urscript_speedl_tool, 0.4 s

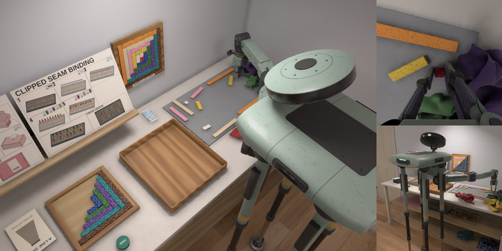R 325 1171 1492, 5 100 7, 59 -8 81, 26. Base. Camera 1203, 2 74 67, 100 -2 0

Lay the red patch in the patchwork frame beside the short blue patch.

speedl(in_tool([-0.002, -0.025, -0.001, 0.16, 0.02, -0.37]), a=5)
rq_move(200)
set_base([0.000, 0.000, 0.000])
